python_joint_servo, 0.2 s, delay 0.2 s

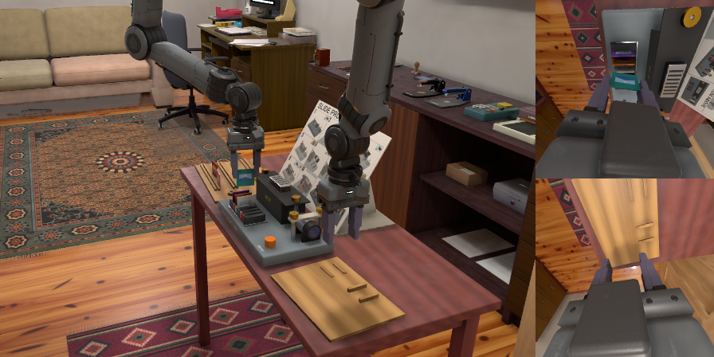R joints -1 76 -72 105 -19 -29 15, 129 -421 172, 0 -1 -100, 99 -17 0, 50. L joints -7 18 -65 96 -3 -77 137, 150 7 160, 0 1 -100, 93 -37 0, 49. Torso joints 728. Base. Camera -540 -1175 718, 50 77 -39, 84 -54 1
right.servo_j([-0.011, 1.321, -1.257, 1.840, -0.337, -0.511, 0.261])
right.gripper.move(0.050)
left.servo_j([-0.124, 0.308, -1.134, 1.675, -0.044, -1.351, 2.392])
left.gripper.move(0.049)
torso.move(0.728)
base.move(0.000, 0.000, 0.000)

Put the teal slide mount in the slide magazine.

left.servo_j([-0.096, 0.217, -1.187, 1.499, 0.040, -1.273, 2.553])
left.gripper.move(0.047)
